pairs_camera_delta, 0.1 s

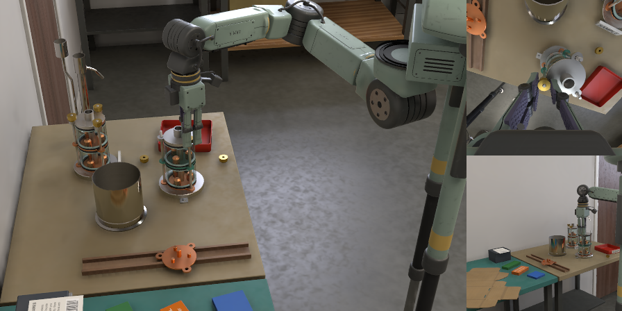R -103 -46 1576, 1 82 57, -48 -49 72, 20. Base. Camera 1026, 0 -82 -57

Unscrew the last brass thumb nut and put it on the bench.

position x=-1 y=+0 z=+0 rotation rx=+0.0 ry=-0.6 rz=-0.4 grip=+15 | base forward=+0 left=+0 turn_left=+0.0
